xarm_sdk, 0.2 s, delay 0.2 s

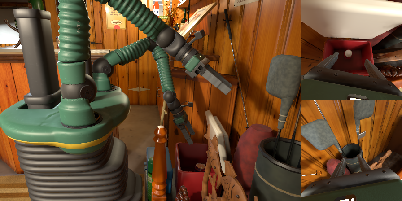R 536 -205 1078, 74 -34 -58, -42 -91 0, 44. L 533 162 692, 48 -16 -86, -32 -95 0, 99. Base. Camera 270 -825 1246, 3 95 -32, 100 -3 1
right.set_servo_cartesian([536.0, -204.7, 1077.8, 179.7, -54.7, -24.6])
right.set_gripper_position(341)
left.set_servo_cartesian([533.1, 161.6, 691.6, -179.9, -30.3, -18.5])
left.set_gripper_position(761)
base.move(0.0, 0.0, 0.0)

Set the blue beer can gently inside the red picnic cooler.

right.set_servo_cartesian([535.8, -204.8, 1077.9, 179.8, -54.6, -24.7])
left.set_servo_cartesian([511.3, 163.7, 783.0, -180.1, -30.0, -18.6])
base.move(0.0, -0.1, 0.0)
